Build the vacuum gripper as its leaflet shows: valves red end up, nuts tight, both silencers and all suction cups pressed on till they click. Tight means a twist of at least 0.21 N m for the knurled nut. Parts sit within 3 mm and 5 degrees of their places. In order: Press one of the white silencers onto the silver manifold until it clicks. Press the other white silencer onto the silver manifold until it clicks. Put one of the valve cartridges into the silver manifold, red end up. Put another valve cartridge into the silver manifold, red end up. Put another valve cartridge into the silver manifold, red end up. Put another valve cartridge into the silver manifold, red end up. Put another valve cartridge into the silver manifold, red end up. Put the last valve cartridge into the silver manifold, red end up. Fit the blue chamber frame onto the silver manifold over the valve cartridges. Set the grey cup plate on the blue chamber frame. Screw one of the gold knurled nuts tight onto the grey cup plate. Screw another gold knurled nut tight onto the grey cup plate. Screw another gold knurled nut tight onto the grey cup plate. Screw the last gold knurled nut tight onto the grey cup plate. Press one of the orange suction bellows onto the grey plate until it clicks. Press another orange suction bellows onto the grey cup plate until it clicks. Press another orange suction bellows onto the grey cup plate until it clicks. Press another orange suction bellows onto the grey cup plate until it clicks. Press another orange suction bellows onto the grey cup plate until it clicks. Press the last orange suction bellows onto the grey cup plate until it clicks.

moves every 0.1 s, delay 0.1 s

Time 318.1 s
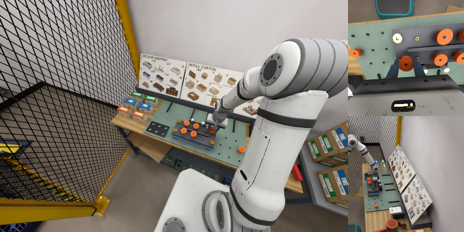C552 R561663352501600499407501536037e556528300

R485510514
R494509506
hold
hold
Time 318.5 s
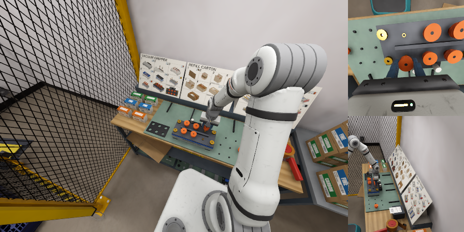C552 R555667357501600499407501536037e552532306

R500500499
hold
R500502500
R500506500
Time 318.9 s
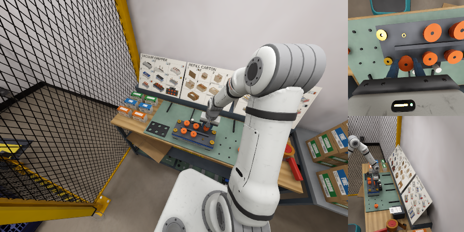C552 R555667357501600500407501536037e552532306

R500509499
R500511499
R500511499
R500511500
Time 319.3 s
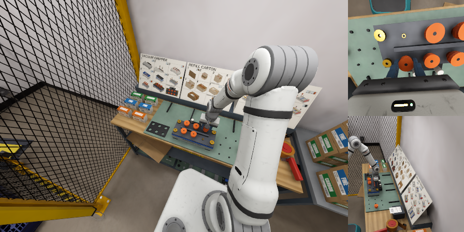C552 R555671357501600500407501536037e553533308

R500508500
hold
hold
R500502499
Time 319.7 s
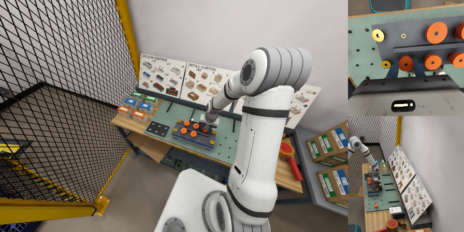C552 R555672357501600500407501536037e553535310

R500500499
R500499499
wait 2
R500499499500500500516
hold
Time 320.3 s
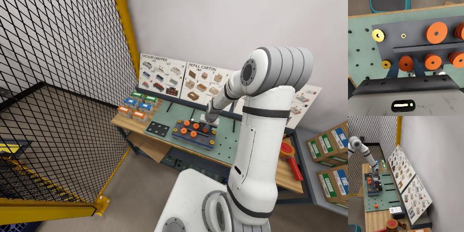C552 R555672357501600500407501536037e553534309

hold
hold
hold
hold
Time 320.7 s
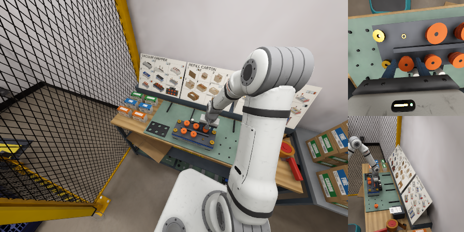C552 R555672357501600500407501536053e553534309

R500495500
R500487500
R504476499
R510466496
R521472490
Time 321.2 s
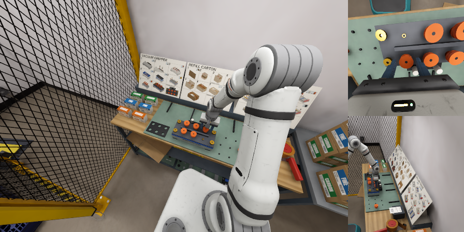C552 R555668357501600500407501536053e553532305

R533492483
R543511479
R546519478
R546520478
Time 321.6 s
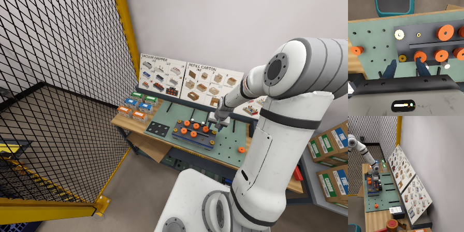C552 R568662351500600500407500536053e559528299

R546519478
R546519478
R546519478
R545519478
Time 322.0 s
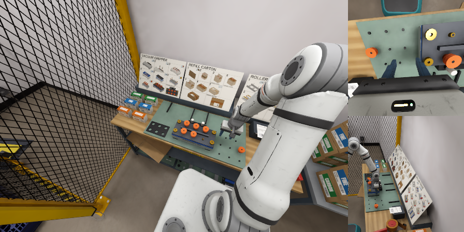C552 R584669343500600500407500536053e570531300

R545520477
R544519478
R540516481
R531512485
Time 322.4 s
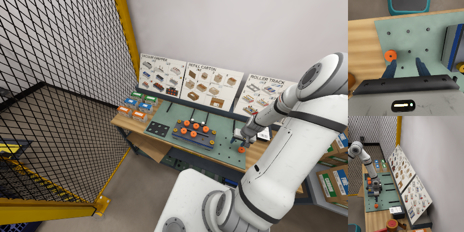C552 R605678333500600500407500536053e584535301

R521509490
R511505494
R505502498
hold
